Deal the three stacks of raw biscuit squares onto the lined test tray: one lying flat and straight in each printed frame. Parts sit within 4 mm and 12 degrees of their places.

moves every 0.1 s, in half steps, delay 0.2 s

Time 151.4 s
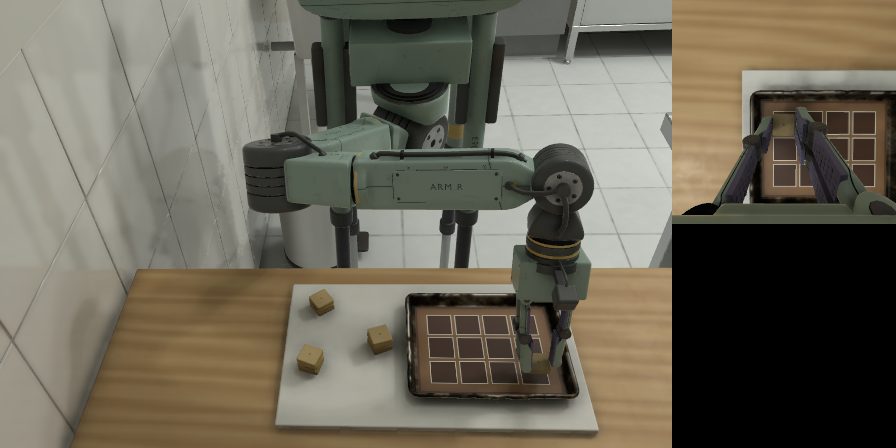C543 R558680375498595467400500506028e474635419

R500522502
R500524500500498500500
R500520500
R500512500
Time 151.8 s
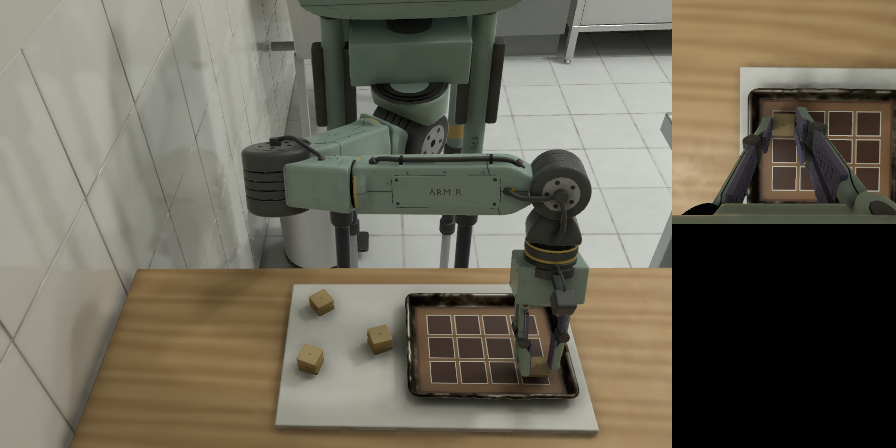C543 R558683375498595467400500504028e473637419

hold
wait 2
R500500500500500500503
hold
R500490500
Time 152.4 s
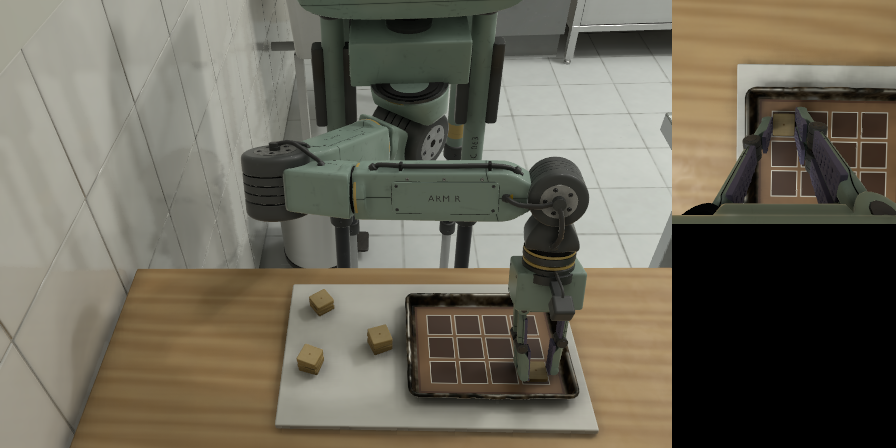C543 R558685375499595467400500504028e473638419

R500472500e503482506
R485458508500508500500e496474517
R458458520500524500500e479472530
R429468531498536500500e460476546
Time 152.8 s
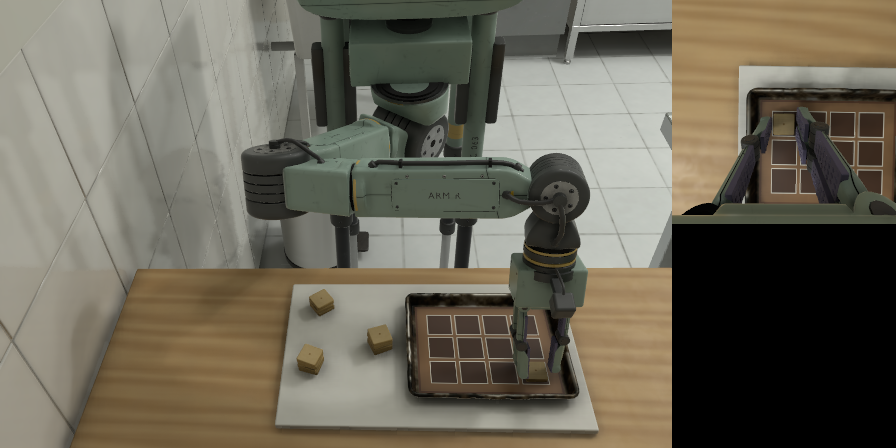C543 R558681375498595467400500505031e472635420

R409478539498538502500e446482560
R396484546498540502500e439490570
R394490546500540502500e437494576
R392494547500540502500e439498580
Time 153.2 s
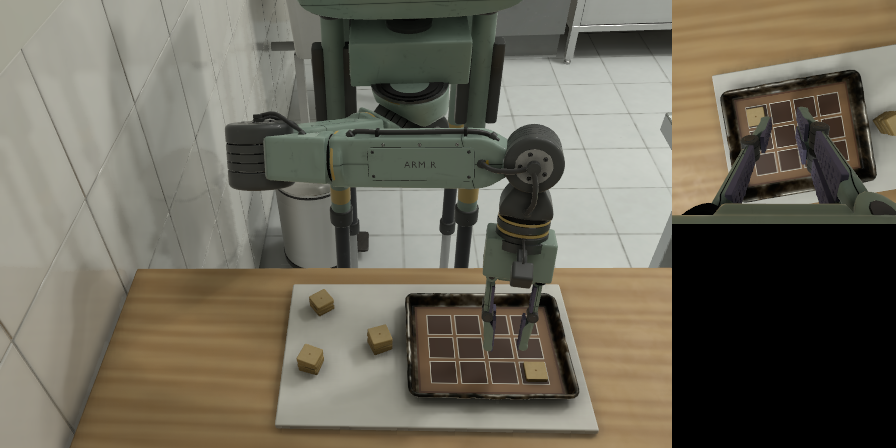C543 R542675382490594467404500529031e462631432

R390496549500540502500e442502586
R392498549500540502500e446508586
R390502549500540502500e451512591
R394504546500540502500e457514591
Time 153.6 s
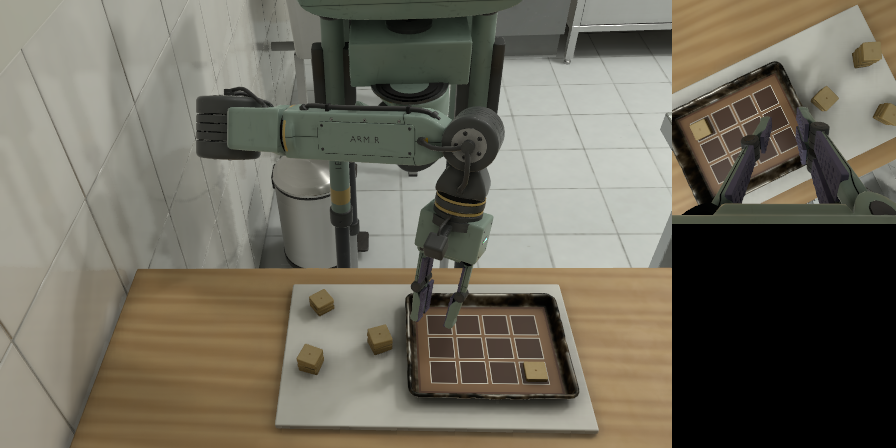C543 R520673392481594471417500555031e449632451

R394506546500540502500e461516594
R404506544500538502500e470512587
R415508538500536502500e487488590
R436512528500530502500e499474574
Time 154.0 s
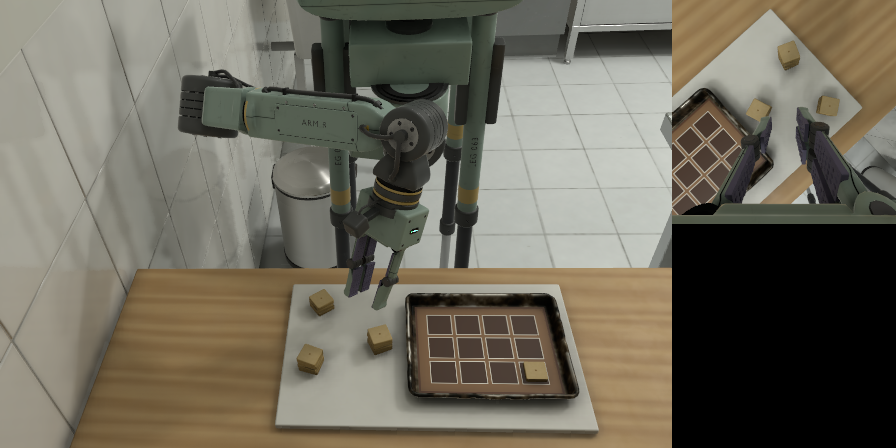C543 R497674402473593477436500577031e441635470

R460514518500522502500e502482546
R479510510500514502500
R492504503
R498500500
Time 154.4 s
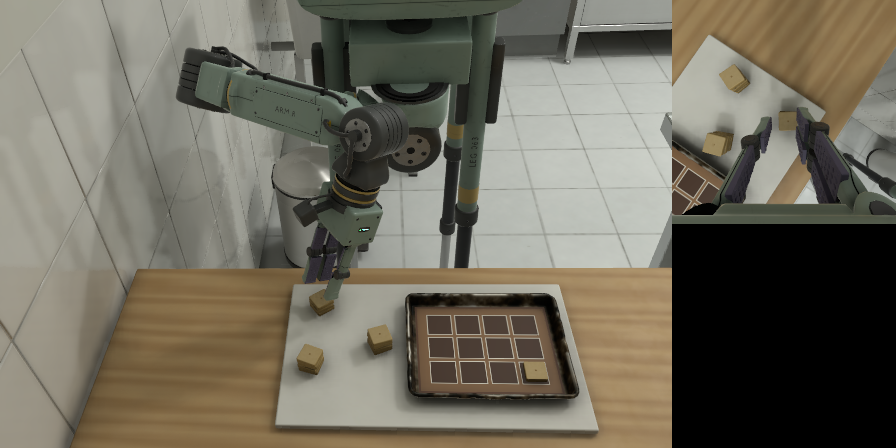C543 R485677408468593482452500588031e441632481

hold
hold
R502512500500490500508
R502524502498482500500
R500528502
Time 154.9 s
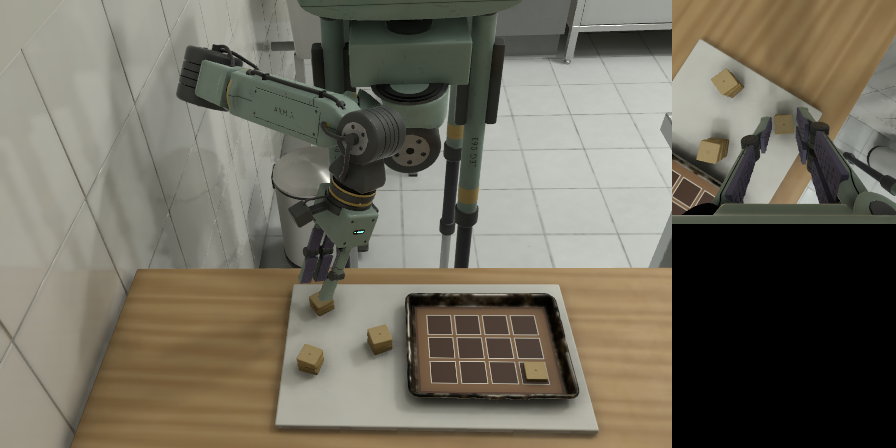C543 R485677408467593483452500588031e441633481

R500522500500496500500
R500514500
hold
hold
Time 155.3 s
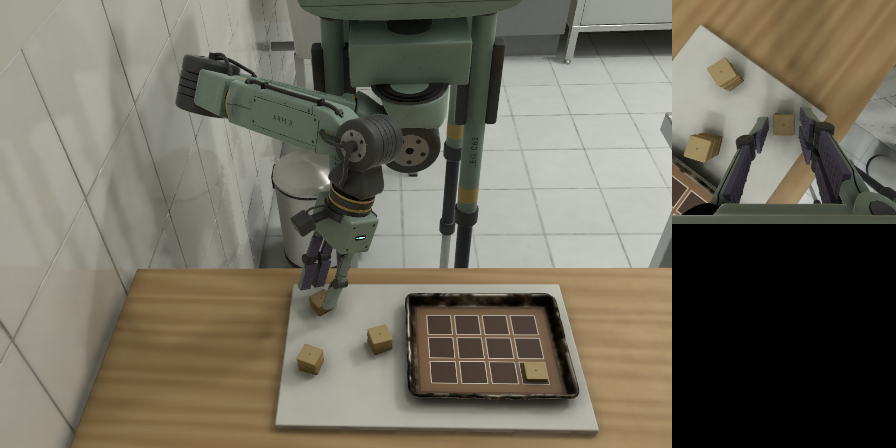C543 R485682408469593480446500584039e439637482

hold
R500500500500500500487
hold
hold
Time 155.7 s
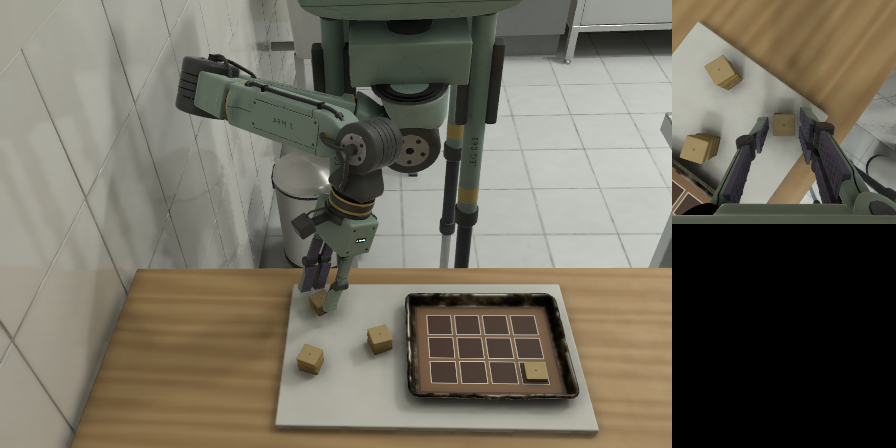C543 R485682408469593480446500584039e439637482

hold
hold
hold
R500490500500500500497
R500476500
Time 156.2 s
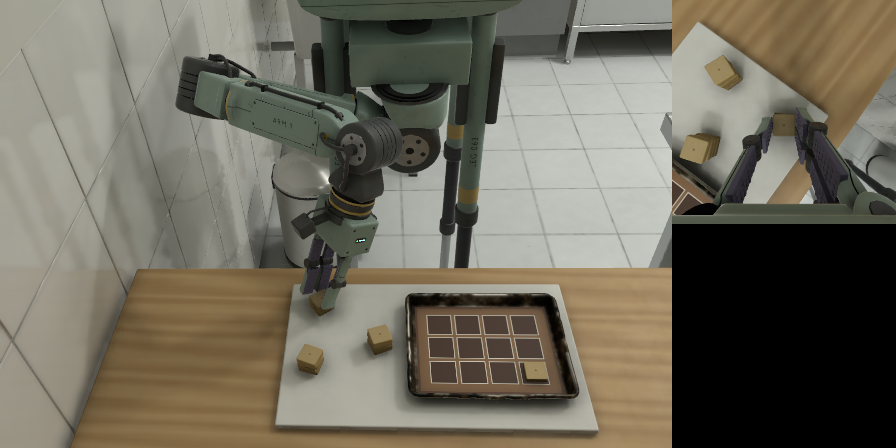C543 R485682408469593480446500584029e439637482

R513468493500492500500
R538472480500478500500e509484469
R563478468500468500500e513482446
R578484458500466500500e519480428
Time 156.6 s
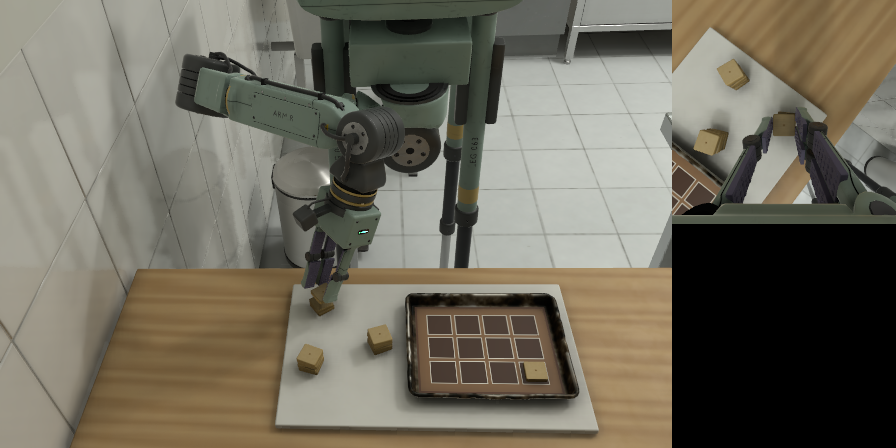C543 R489677406470593477440500580028e440635479

R588490453500464500500e524482417
R592496453500464500500e528484417
R592498453500464500500e532488418
R592500453500464498500e536492420
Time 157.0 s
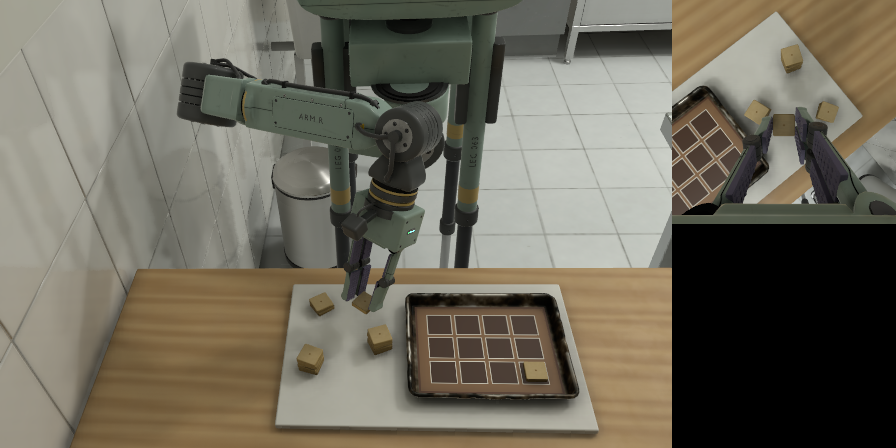C543 R506674397476593471422499562028e445631463

R590500453498464498500e537496424
R592502453498464498500e540504420
R592506455500464498500e541532408
R592510453500464498500e545540407
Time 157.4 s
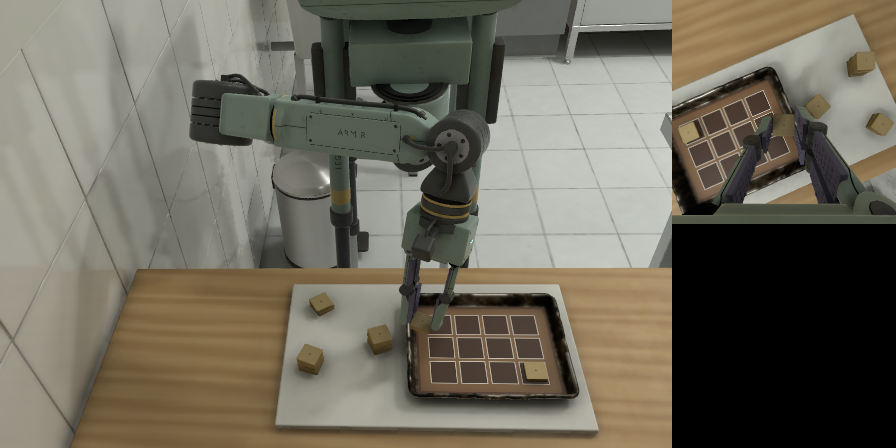C543 R528675386486593466407500537028e454629445

R584514456498466500500e543526427
R569514465498468500500e535514450
R550516475498472498500e521518468
R530518483498480498500e510516481
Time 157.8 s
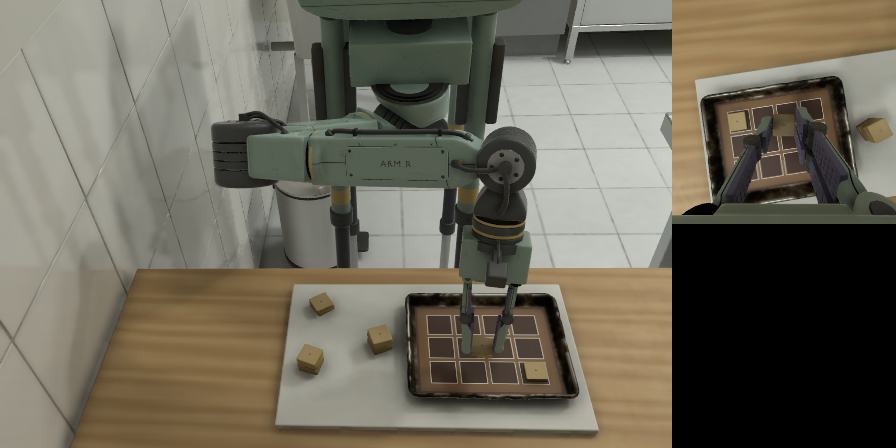C543 R543677378494593464401499516028e463635429

R515514490498488498500
hold
R500500500500500500500
hold
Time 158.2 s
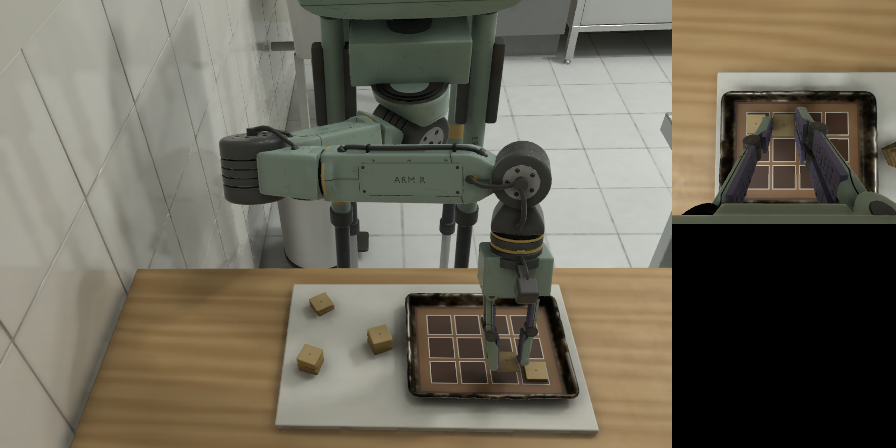C543 R548680376498593462400500505028e464637426

hold
R500512500
R500522500
R500524500
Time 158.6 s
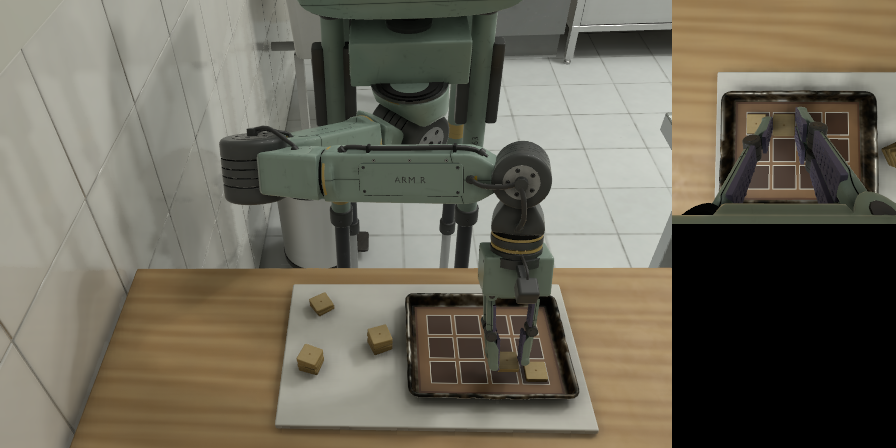C543 R548680376498593463400500506028e464637426

R500520502
R500512500
hold
hold
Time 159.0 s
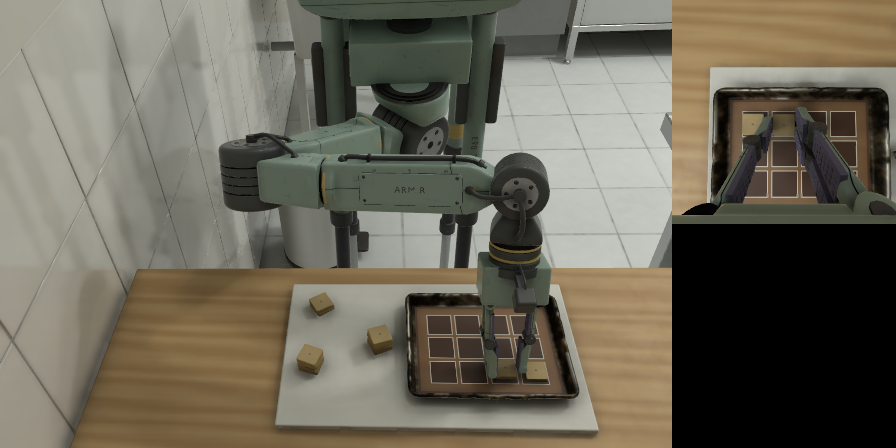C543 R548685376498593463400500506028e464640426

hold
R500500500500498500503
hold
R500490500
R500472500
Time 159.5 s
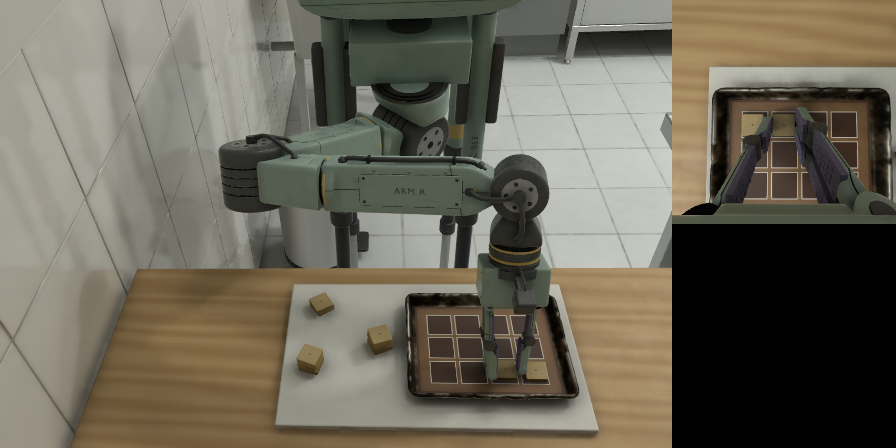C543 R548685376498593463400500505031e464640426

R487460507500508500500
R464462520500522500500e487472529
R439470532500532500500e470472547
R419480540500536500500e457484558
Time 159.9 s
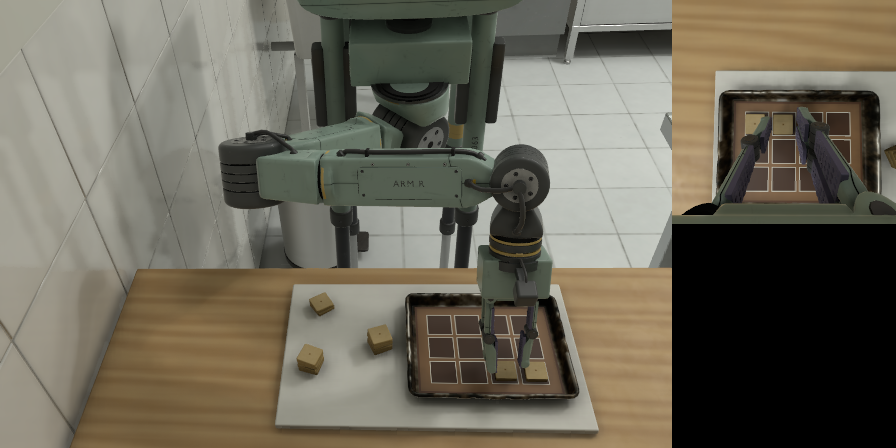C543 R546679377497593463400500509031e463636429

R410488543502536500500e452494565
R406492545502538500500e451498571
R406496547502536500500e455500575
R410498547500536502500e457502575
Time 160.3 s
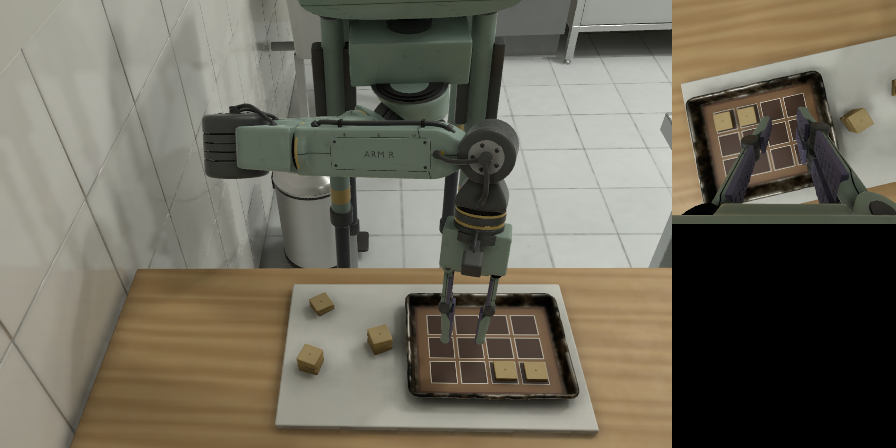C543 R529675385488593465406501534031e453634442

R408500547500536502500e461506578
R408502547502536502500e464508580
R406504547502536500500e466514584
R406506547502536500500e475496597
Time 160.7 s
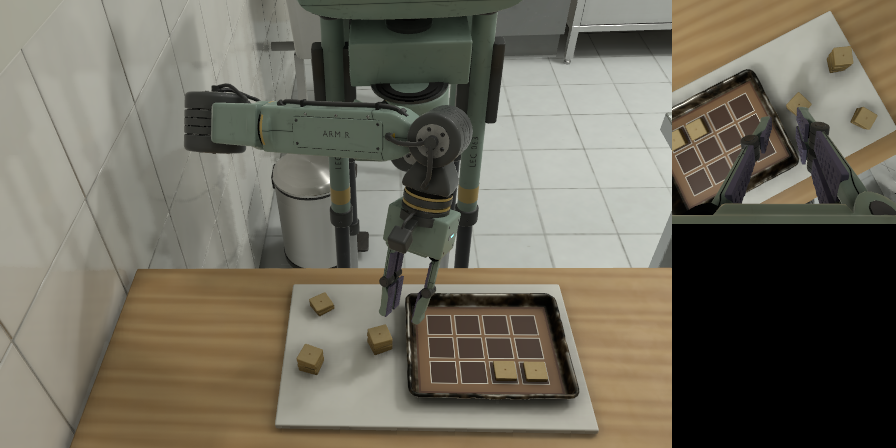C543 R510674395479593469418501557031e444636459

R416510544502536502500e486480600
R427512537502534502500e494484581
R448514525500528500500e497498549
R467514515500520500500
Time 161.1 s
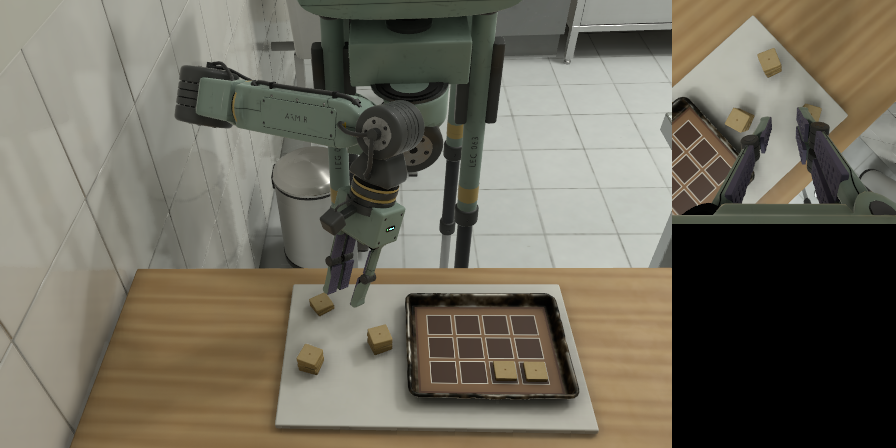C543 R491676405472593476436500577032e440635479

R485510510500510502500
R494506505
hold
hold
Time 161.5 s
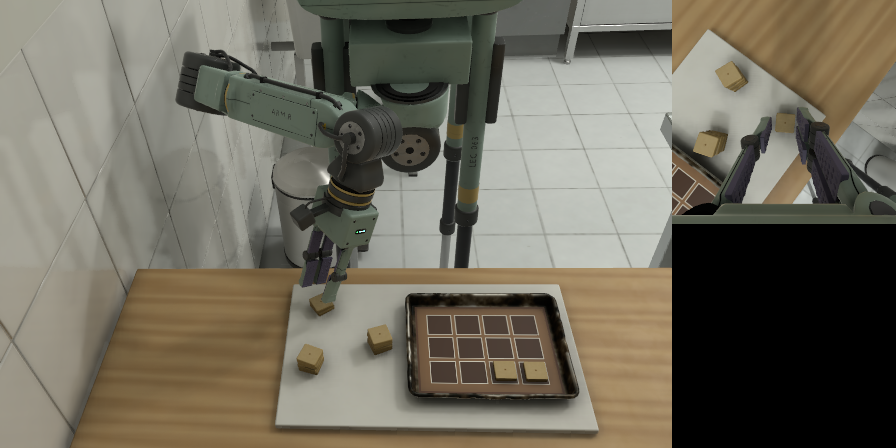C543 R485678408469593479445500584032e440635483

hold
R500512498500510500508
R500524498500518500500
R500526498500514500500
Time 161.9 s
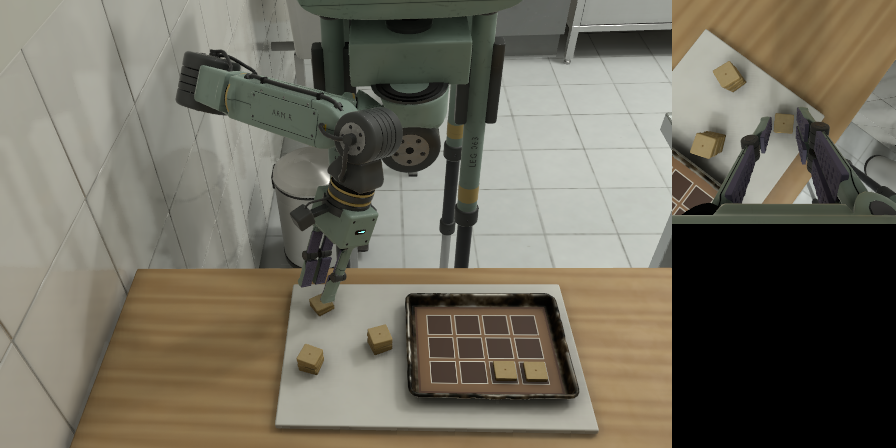C543 R485679408468593480447500585032e440635482

R500522500
R500512500
hold
hold
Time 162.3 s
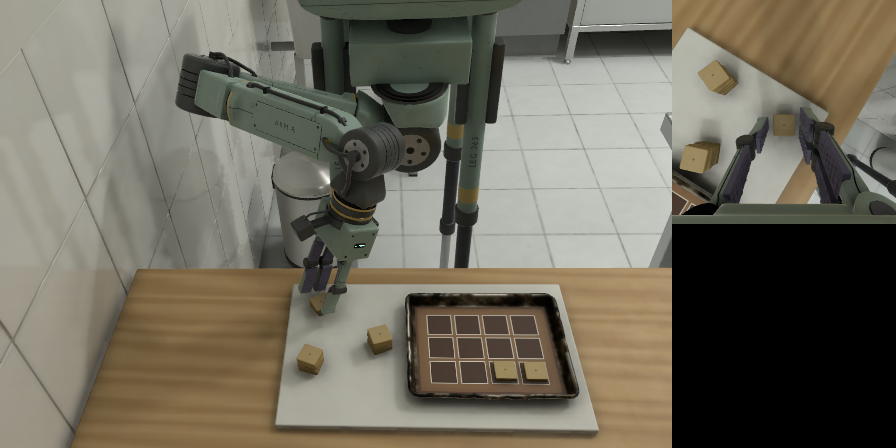C543 R485684408467593482453500588039e440635481

R500500500500500500487
hold
hold
hold
hold
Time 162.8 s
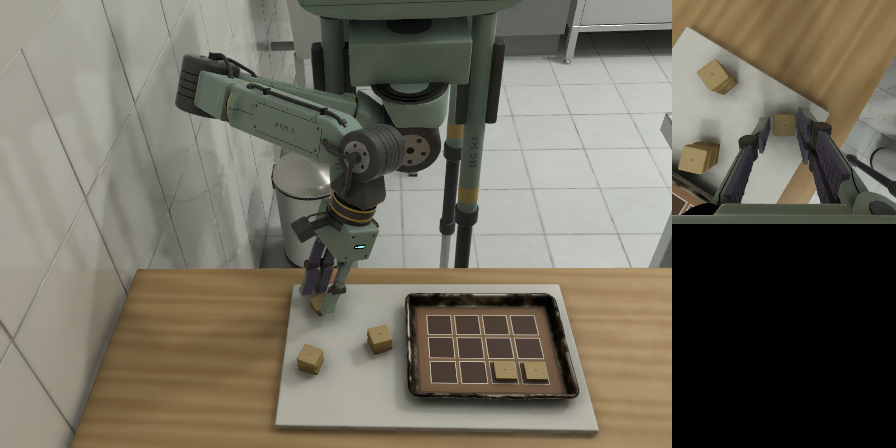C543 R485684408467593482453500588029e440635480

hold
R500498500500500500497
R500484500
R504470498500498500500
R519464488500486500500e507486487
R538468476500470500500e509488471
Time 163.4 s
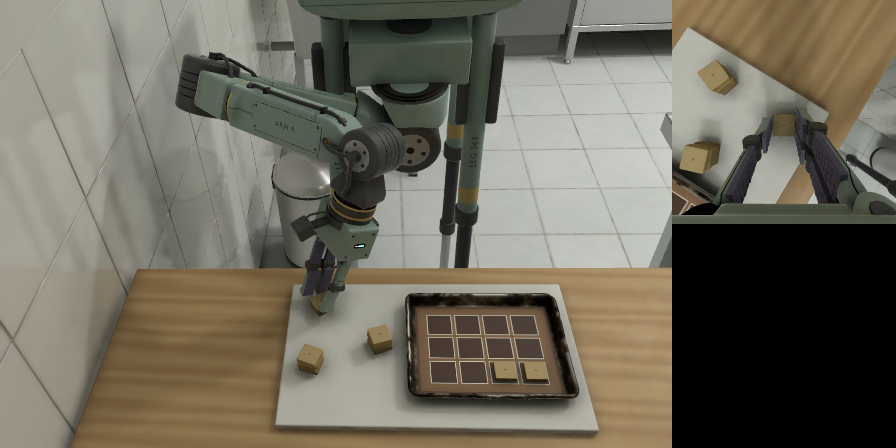C543 R485682408467593482453500588028e440634480

R559476464500462500500e511490451
R572482457500462500500e516490434
R576488452500462500500e519492428
R576494452500460500500e521494430
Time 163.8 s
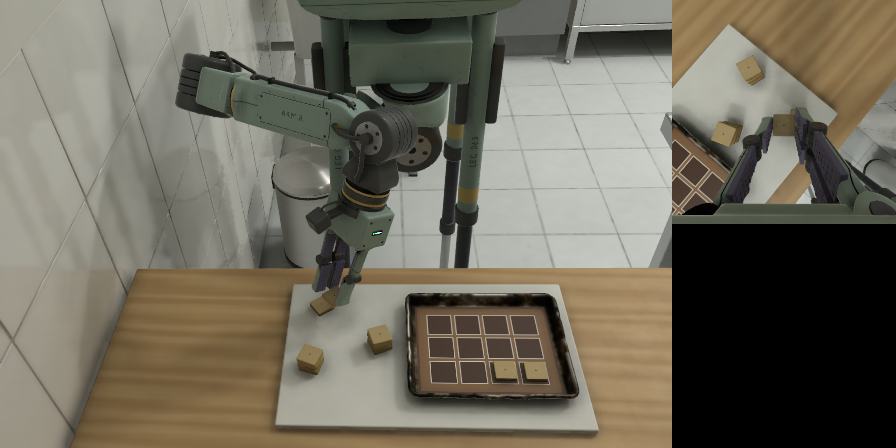C543 R494676402471593476435500576028e443632471

R576498454500462498500e521498432
R578500454500462498500e525500431
R578502454500462498500e528504433
R578504452498460498500e530506435
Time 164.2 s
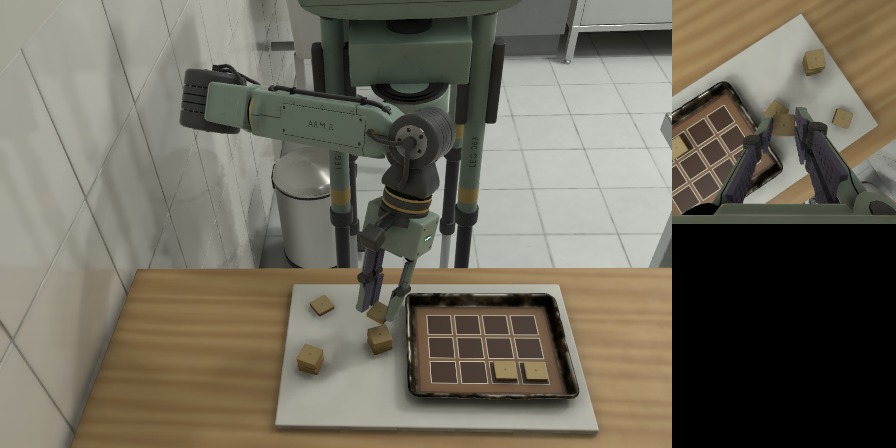C543 R511674392479593469417500555028e448631455

R578506452498460500500
R576510454498460500500
R565516462500464498500
R553518469500466498500
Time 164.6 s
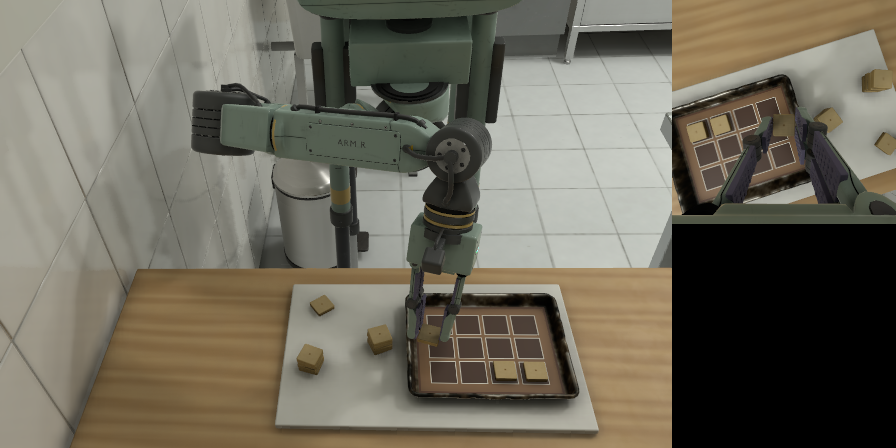C543 R527675382489593465404499529028e455632441

R532518481498476498500e508516481
R517516490498484498500
hold
hold
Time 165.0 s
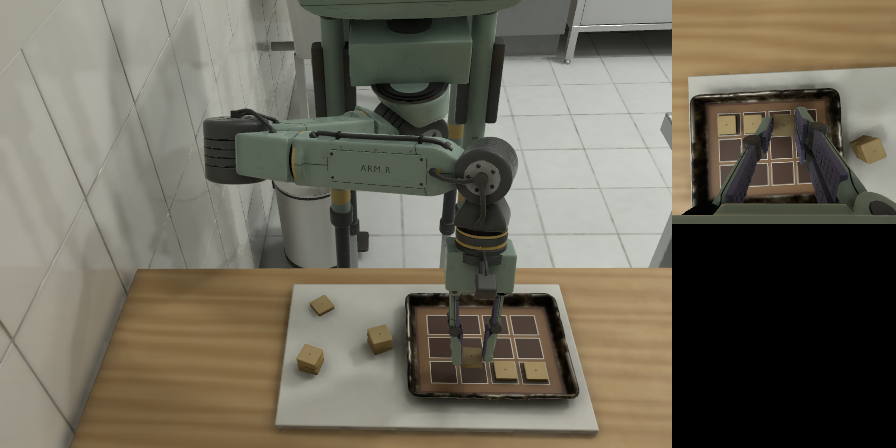C543 R537679376497593463400500508028e457636435

R500500500
hold
R500504500500498500500
R500512500500496500500
R498520500500496500500
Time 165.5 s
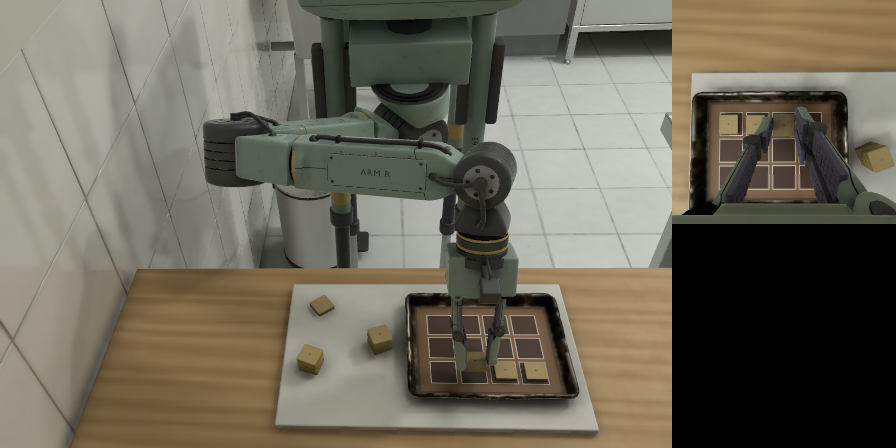C543 R537680376498593463400500506028e457637435

R498524500
R500522500
R500512500
hold
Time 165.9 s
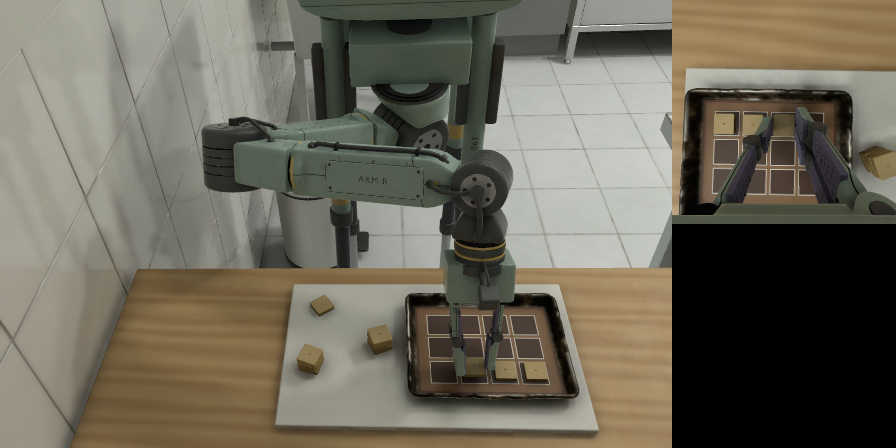C543 R537684376499593463400500504028e456639435

hold
hold
R500500500500500500503
hold
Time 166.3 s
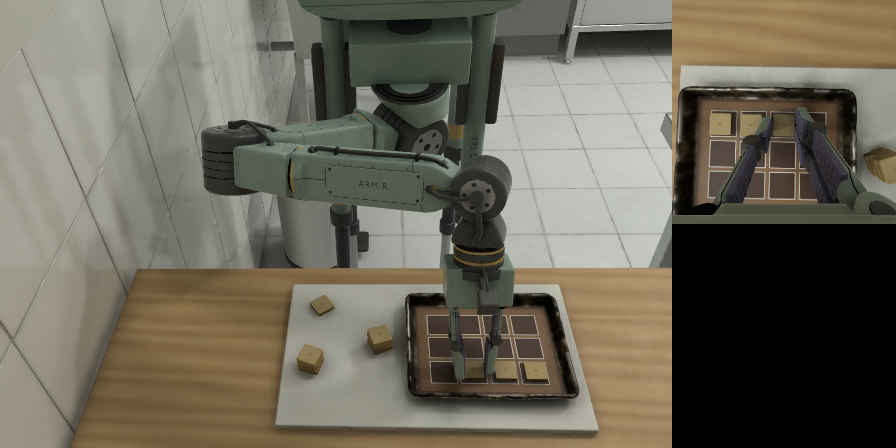C543 R537685376499593463400500504028e456640435

R500498500
R500482500
R496464502500502500500
R479460512500516500500e498472518
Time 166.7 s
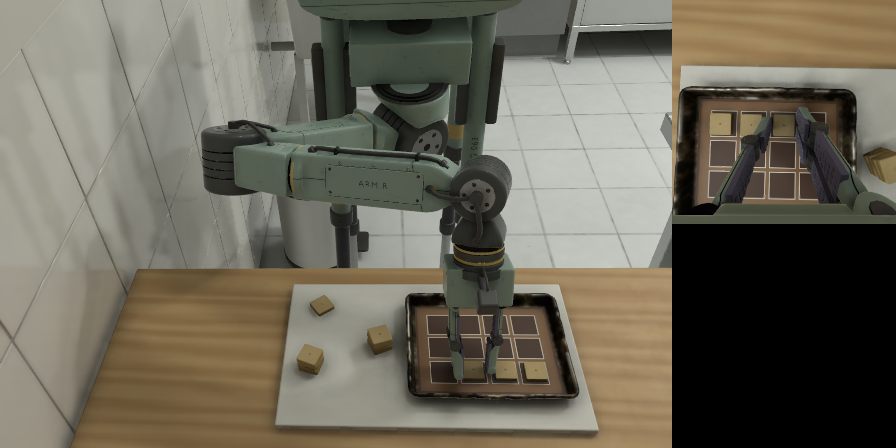C543 R537683376499593463400500504031e456639435

R458468524502530500500e491468533
R441478534502538500500e477476548
R428486541502540500500e471486557
R424492546502540500500e468492561
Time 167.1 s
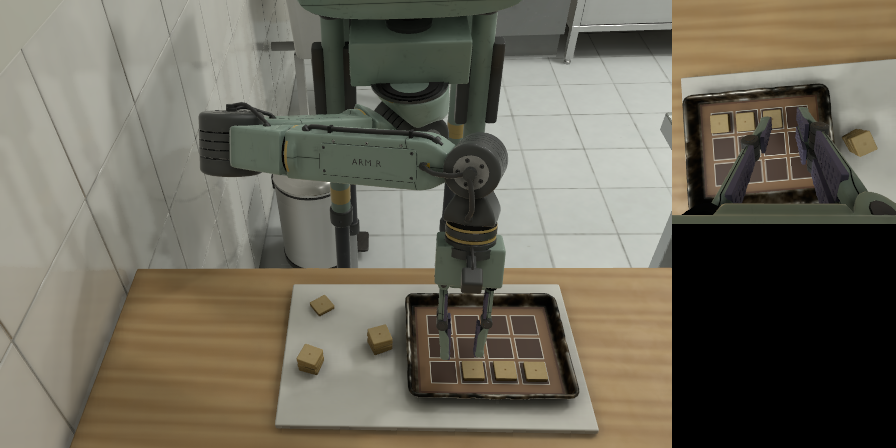C543 R529676381492593464402501522031e454634442

R422496548502540500500e468494565
R422498546504540500500e470496567
R422500544504540500500e474498567
R422502546504540500500e475500571
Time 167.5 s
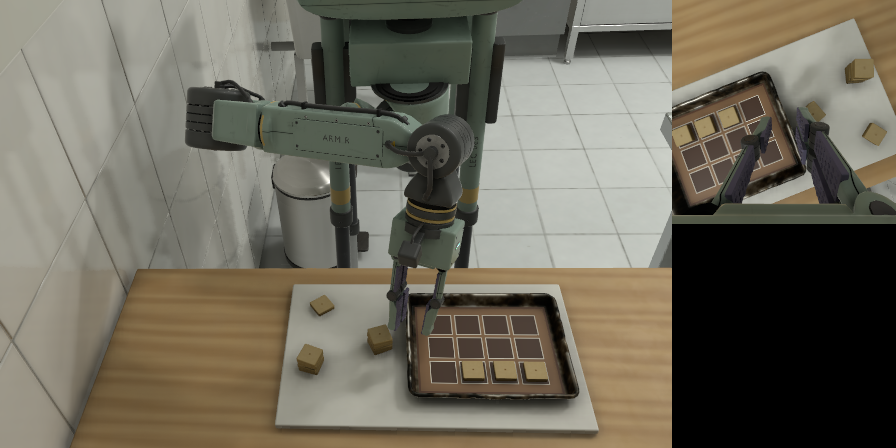C543 R513675390484593468413501549031e447633455

R424504546502538500500e477502571
R422508546502540500500e479506570
R426510545502540500500e483508568
R436512540504538500500e489504557
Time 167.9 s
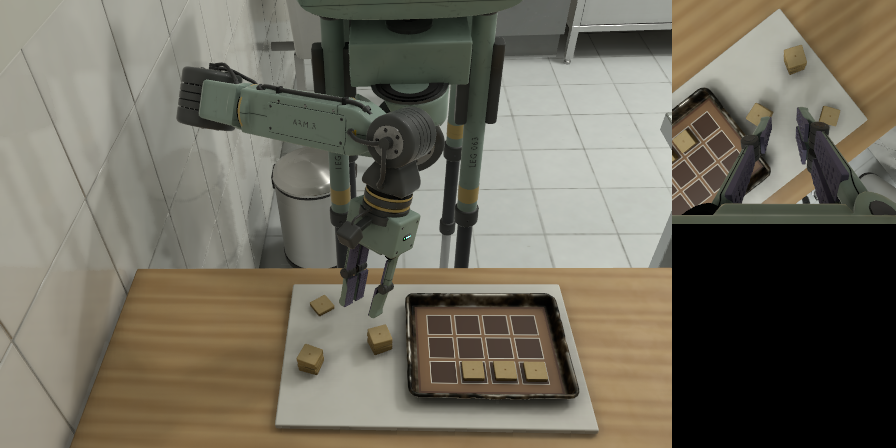C543 R497676400476594476430501572031e442634471

R449514531504534500500e494500543
R468516519502524500500
R483514512500516502500
R492508505
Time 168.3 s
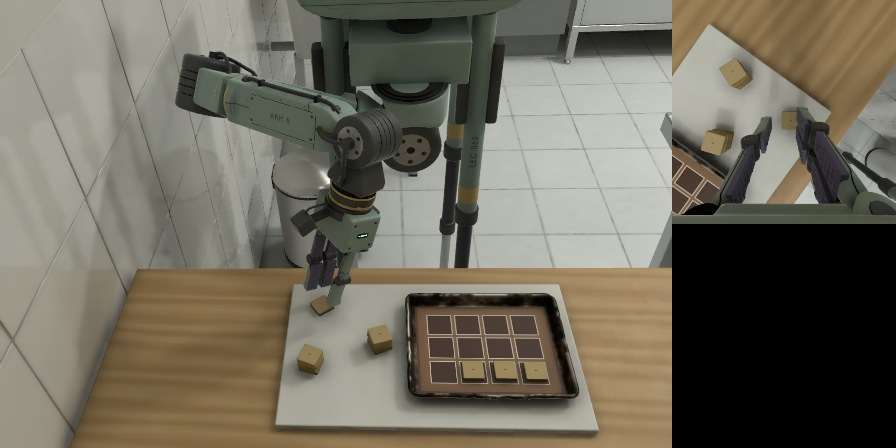C543 R486679407472595483449501586031e440635481

hold
R500500500
hold
R500502500500500500508
R500512500502492498500
R502524502502484498500
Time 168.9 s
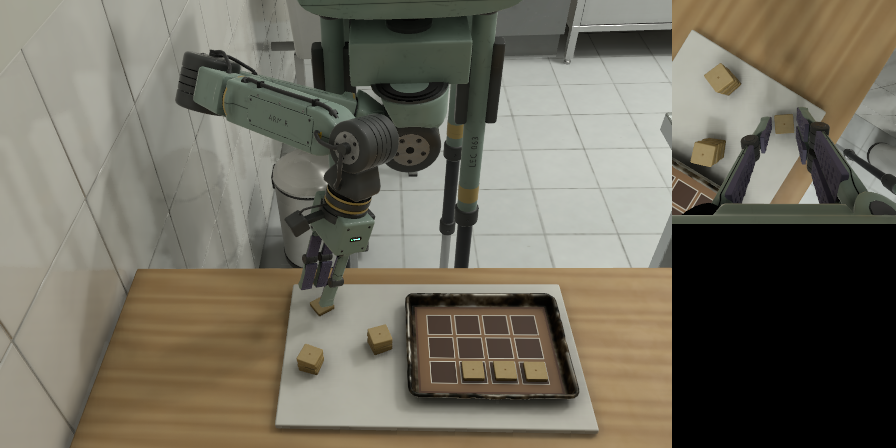C543 R485680408471594484452500588031e440635481

R500528502500488500500
R500522500
R500512500
hold
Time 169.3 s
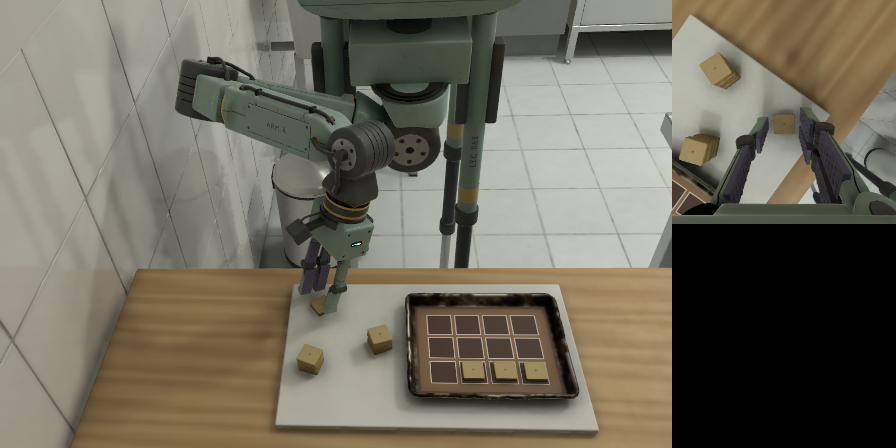C543 R485685408473595483446500584039e438639482

hold
hold
R500500500500500500487
hold
hold
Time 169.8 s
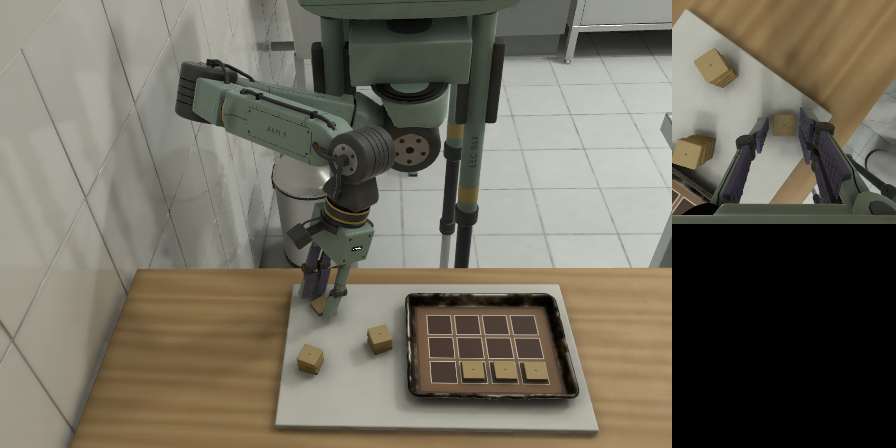C543 R485686408472595483446500584039e438639482

hold
hold
hold
R500492500500500500497
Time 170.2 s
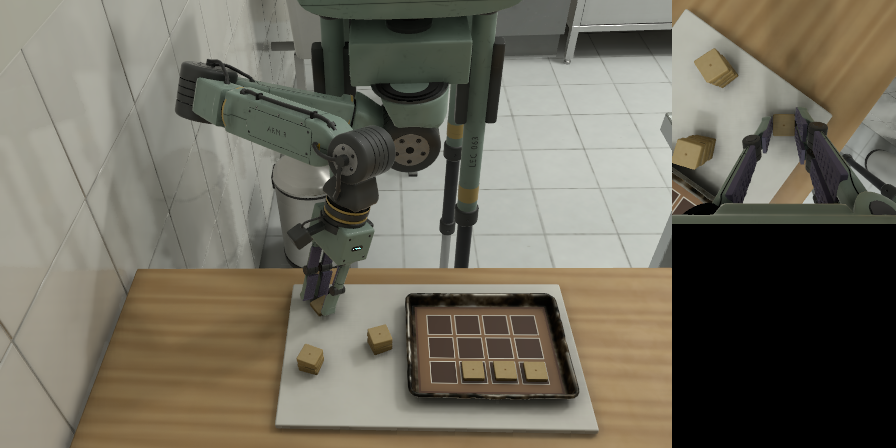C543 R485686408472595483446500584028e438639482

R500478500e504488504
R507466493500492500500e506484497
R521462484500478500500e504490483
R537468472500468500500e505494465
R552476461500464500500e507494449
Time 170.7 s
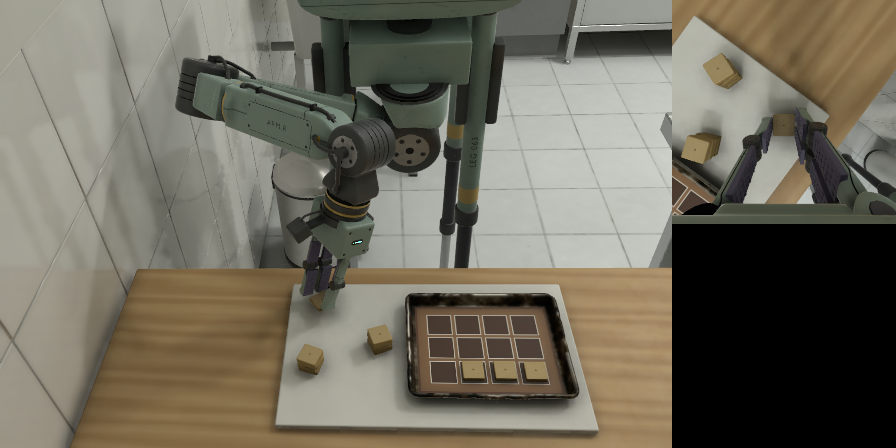C543 R487679406474595481440500580028e439637481

R560484454500464500500e512492437
R564490452500464500500e514494434
R564494454500464500500e516496436
R564496454500464498500e518502436
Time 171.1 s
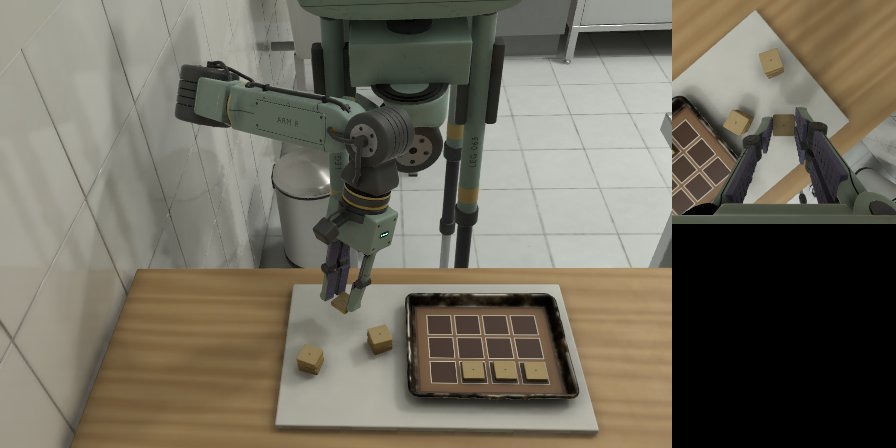C543 R497676399479595476424500565028e442635468

R564498454500464498500e520504438
R562502454498464500500e522504440
R564504452498464500500e524508437
R562506454498466498500e524510441
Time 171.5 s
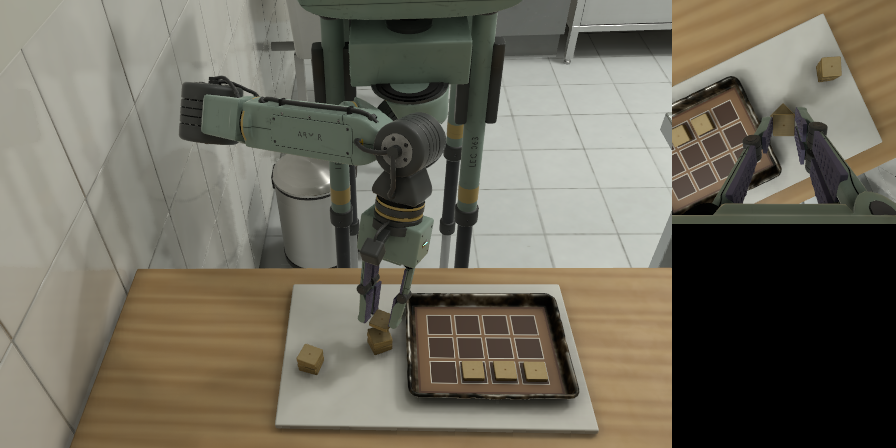C543 R510675389486595471409500542028e446635454

R556512458498466498500e521514450
R549514465498466498500
R534516475500472500500
R521516484500480500500
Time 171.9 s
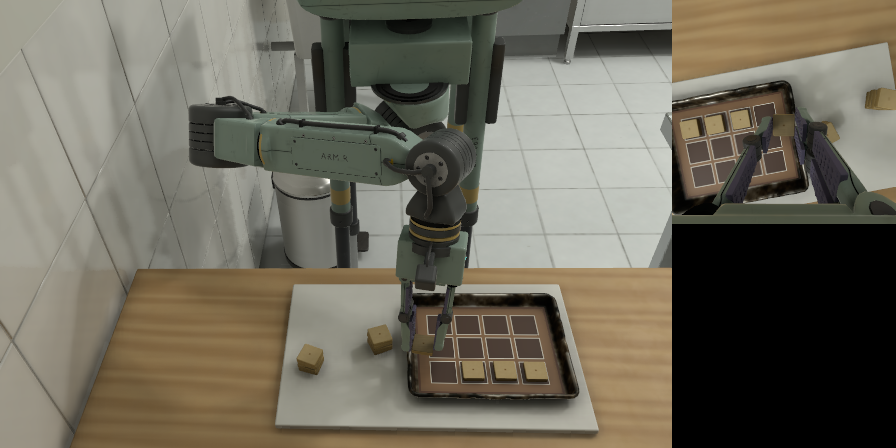C543 R523677379494595468402500518028e451638443

R509512493500490500500
hold
R500502500498498498500
hold
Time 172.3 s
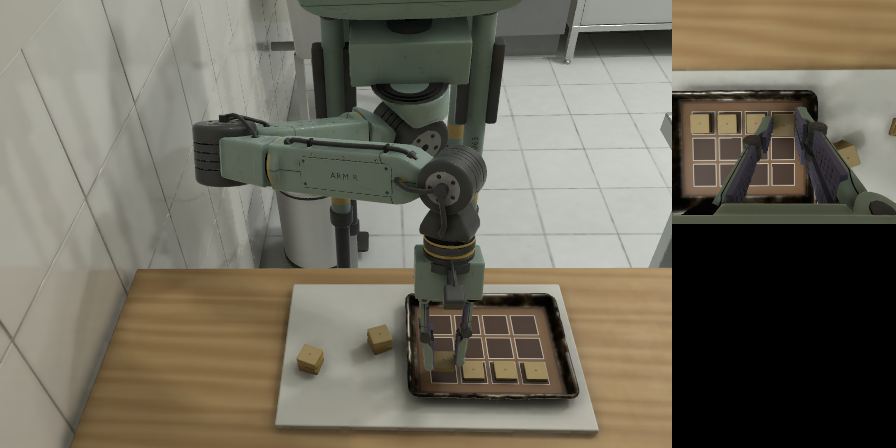C543 R527680376498595468400500506028e452640440

hold
R500510500
R500520502
R500524500
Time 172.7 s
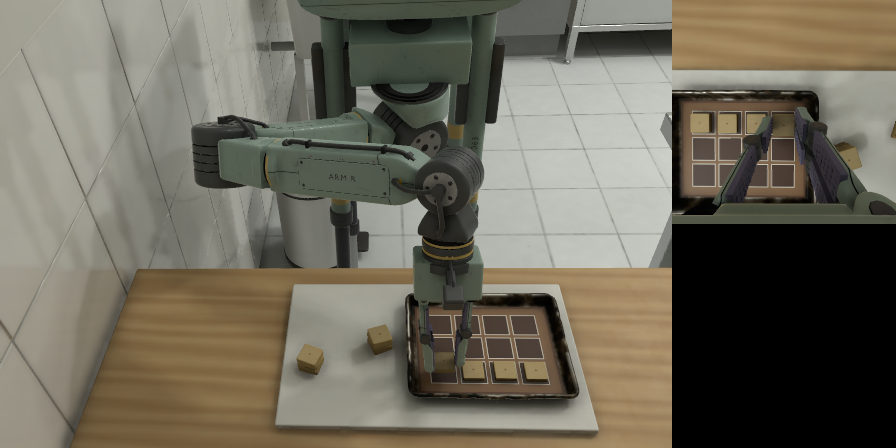C543 R527680376499594467400501505028e451641441

R500520500
R500512500
hold
hold
